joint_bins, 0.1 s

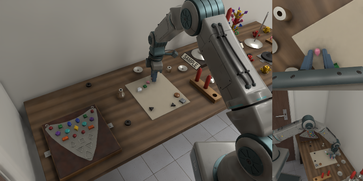R joints 69 58 -4 80 6 43 -81, 251 -575 22, 1 0 -100, -9 100 0, 24. Torso joints 518. Base. Camera 381 229 746, -4 -70 -71, -100 3 2

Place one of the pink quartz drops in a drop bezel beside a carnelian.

128 128 128 128 128 128 128 0 128 128 128 128
